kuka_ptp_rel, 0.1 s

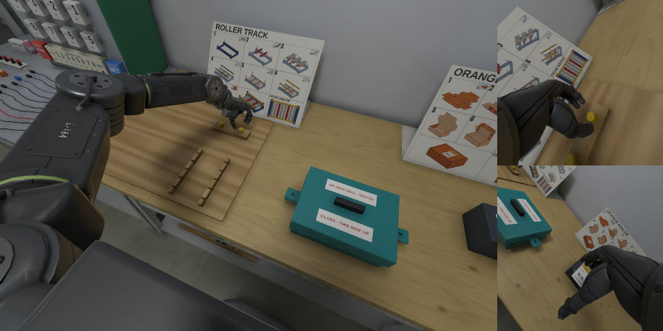R joints 46 122 -55 128 109 -37 -6, 356 -422 243, 0 0 -100, 97 25 0, 81, tips 13 -10 103, 18 89 104, 3 90 105, -11 90 102, -24 88 86. L joints 84 44 -109 63 110 -32 -21, 656 285 65, 0 0 -100, -87 50 0, 37, tips 12 -15 105, 20 -65 105, 5 -64 105, -9 -34 55, -18 -33 50. Torso joints 722. Base. Head 23 52. Camera 122 29 585, 56 24 -79, 39 -92 0

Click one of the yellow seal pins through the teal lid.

L: PTP_REL {A1 -0.25, A2 -0.12, A3 0.05, A4 -0.19, A5 0.06, A6 0.15, A7 -0.15}
L: GRIP(35.6)
L: SET_thumb({thumb_x 0.0, thumb_y -2.4, thumb_z 0.0})
L: SET_index({index_x 0.8, index_y 2.5, index_z -0.1})
L: SET_middle({middle_x 0.0, middle_y 2.5, middle_z 0.0})
